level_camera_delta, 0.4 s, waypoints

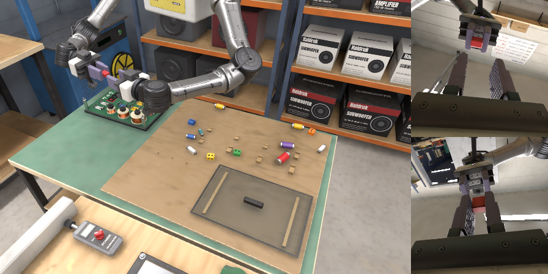R -341 458 848, 84 10 -54, 54 -1 84, 19. L -279 451 795, -80 1 60, -60 0 -80, 35. Base. Camera 744, 0 66 75, 100 0 0

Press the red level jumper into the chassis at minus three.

R503493490493508491481 L500501501501500501500 B500500500
